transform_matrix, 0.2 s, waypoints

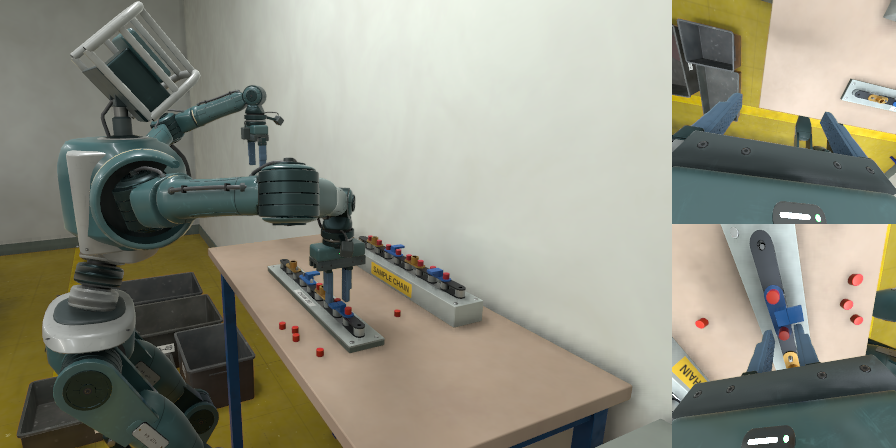R 413 -254 910, 0 0 -100, -100 -1 0, 28. L 421 365 1130, 0 0 -100, 0 -100 0, 110. Base. Camera 2 -1126 1316, 41 88 -25, 91 -42 0
right matrix: 0.006 -1.000 0.000 0.413 -1.000 -0.006 -0.004 -0.254 0.004 0.000 -1.000 0.910; gripper: 0.028
left matrix: 1.000 0.002 0.000 0.421 0.002 -1.000 -0.001 0.365 0.000 0.001 -1.000 1.130; gripper: 0.110
base: 0.000 0.000 0.000

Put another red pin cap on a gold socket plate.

right matrix: 0.008 -1.000 0.005 0.405 -1.000 -0.008 0.006 -0.272 -0.006 -0.005 -1.000 0.930
left matrix: 1.000 0.001 0.000 0.421 0.001 -1.000 -0.002 0.364 0.000 0.002 -1.000 1.130
